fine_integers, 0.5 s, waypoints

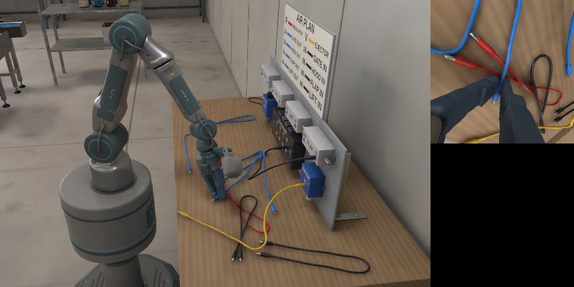R 438 -116 815, 24 -22 -95, 69 -65 33, 9. Base. Camera 414 -1222 1663, 0 87 -50, 100 -1 -1
43756,-11623,81522,25998,11202,1934,859,0,0,0

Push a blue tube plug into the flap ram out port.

43727,-11625,84055,26005,11206,1920,557,1,6,3
